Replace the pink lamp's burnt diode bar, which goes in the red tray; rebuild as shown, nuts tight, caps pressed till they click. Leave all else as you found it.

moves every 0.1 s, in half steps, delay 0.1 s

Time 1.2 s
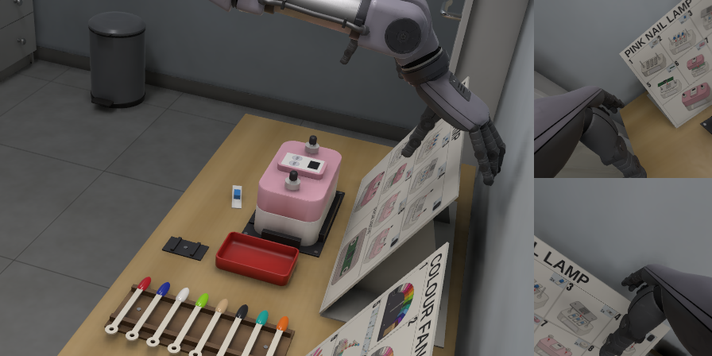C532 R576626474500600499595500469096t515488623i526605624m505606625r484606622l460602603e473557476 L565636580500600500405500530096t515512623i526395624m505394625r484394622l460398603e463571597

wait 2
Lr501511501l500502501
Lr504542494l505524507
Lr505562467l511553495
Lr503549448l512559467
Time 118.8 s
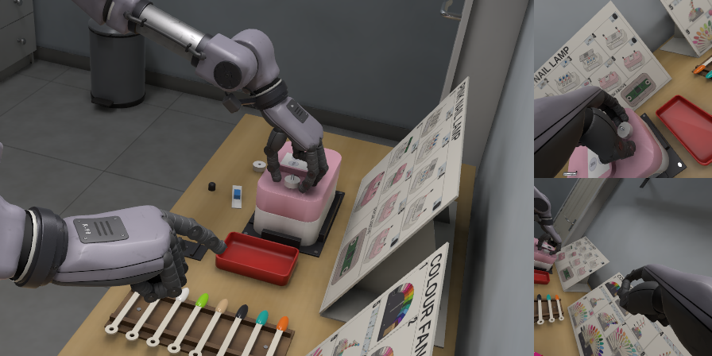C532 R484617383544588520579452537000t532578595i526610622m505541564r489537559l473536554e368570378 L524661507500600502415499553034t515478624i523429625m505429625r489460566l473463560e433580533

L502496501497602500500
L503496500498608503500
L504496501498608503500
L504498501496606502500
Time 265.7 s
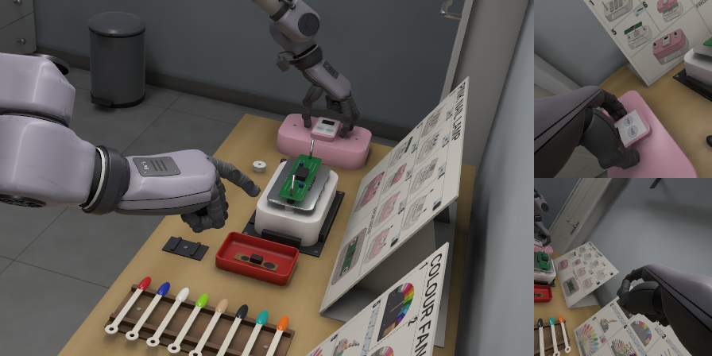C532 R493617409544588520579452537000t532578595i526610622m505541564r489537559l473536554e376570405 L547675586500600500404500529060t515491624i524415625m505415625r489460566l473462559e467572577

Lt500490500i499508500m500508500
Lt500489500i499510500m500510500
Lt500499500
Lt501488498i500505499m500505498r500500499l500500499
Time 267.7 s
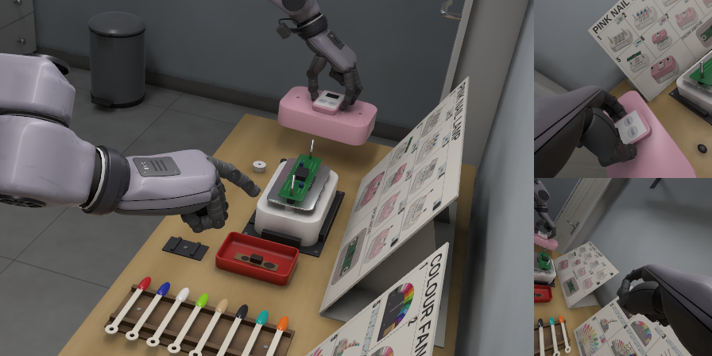C532 R493617409544588520579452537000t532578595i526610622m505541564r489537559l473536554e376570405 L544653577500600501413500550045t514483624i523422625m505422625r488458556l472460552e455563591

L479436419497558500500
L479440416497562500500
L475450408499566502500
L474464403499570502500
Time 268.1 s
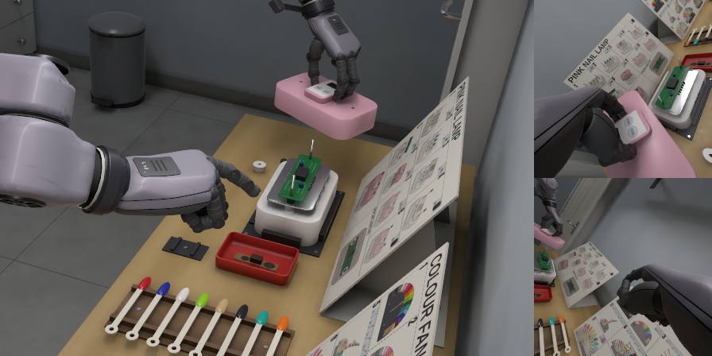C532 R493617409544588520579452537000t532578595i526610622m505541564r489537559l473536554e376570405 L539641558500600501445499583045t514483624i523422625m505422625r488458556l472460552e456557597

L474476398497574500500
L475480394496576502500
L474484395496574502500
L476484399497572500500
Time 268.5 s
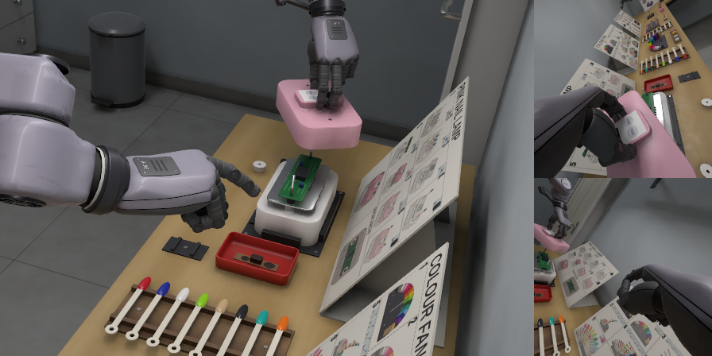C532 R493617409544588520579452537000t532578595i526610622m505541564r489537559l473536554e376570405 L533637537500600500496500600045t514483624i523422625m505422625r488458556l472460552e459568585

L480490414499562502500
L486498431499550502500
L490520456499532502500
L493542473499520502500
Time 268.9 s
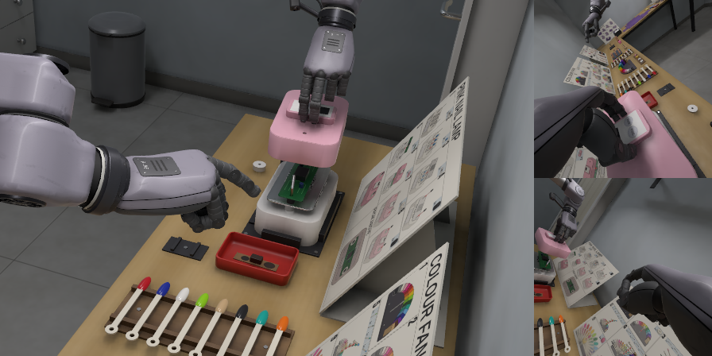C532 R493617409544588520579452537000t532578595i526610622m505541564r489537559l473536554e376570405 L530638525500600500526500597045t514483624i523422625m505422625r488458556l472460552e463579566

L498556486
L501556496
L500544500
L500528500
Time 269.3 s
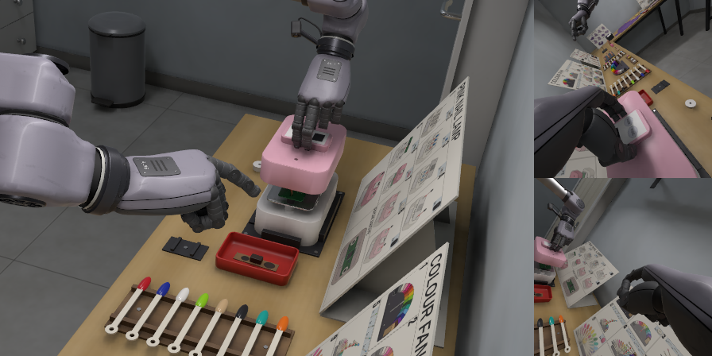C532 R493617409544588520579452537000t532578595i526610622m505541564r489537559l473536554e376570405 L530649523499600500530501595045t514483624i523422625m505422625r488458556l472460552e464582558

L501516498
L500510500
L500506500
hold
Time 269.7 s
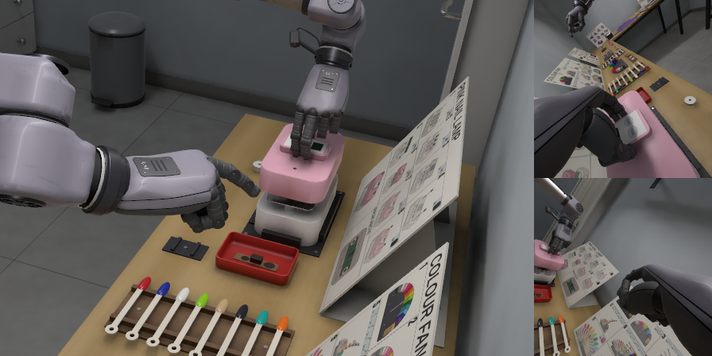C532 R493617409544588520579452537000t532578595i526610622m505541564r489537559l473536554e376570405 L530652523499600500530501595045t514483624i523422625m505422625r488458556l472460552e465582557

hold
L500500500
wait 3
L500502500
L502506501502500501500
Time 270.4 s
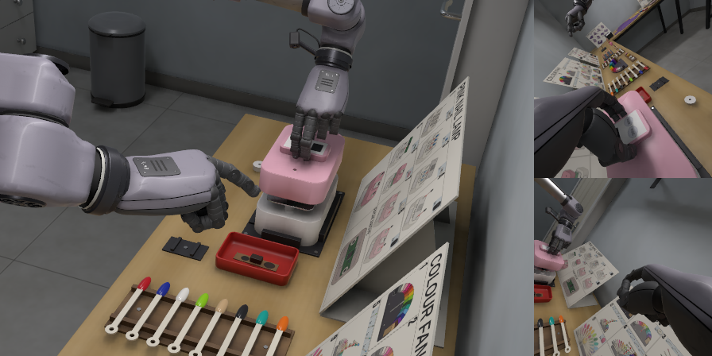C532 R493617409544588520579452537000t532578595i526610622m505541564r489537559l473536554e376570405 L530652523499600500530501595045t514483624i523422625m505422625r488458556l472460552e465582557

L502508501
L500508500
L500508500
L500508500
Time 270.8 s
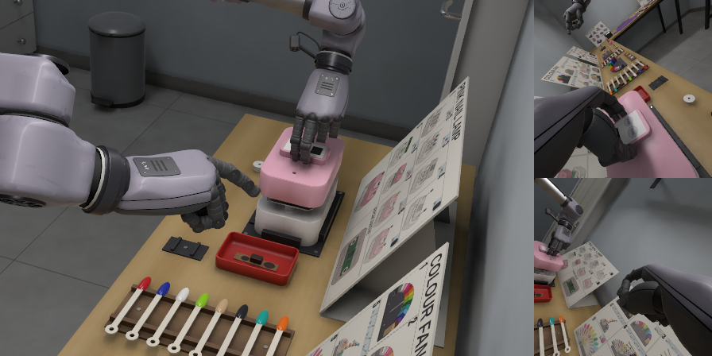C532 R493617409544588520579452537000t532578595i526610622m505541564r489537559l473536554e376570405 L530655523499600500530500595045t514483624i523422625m505422625r488458556l472460552e465582556

L500506500
L500506500
hold
Lt505464489r500499500l500499499
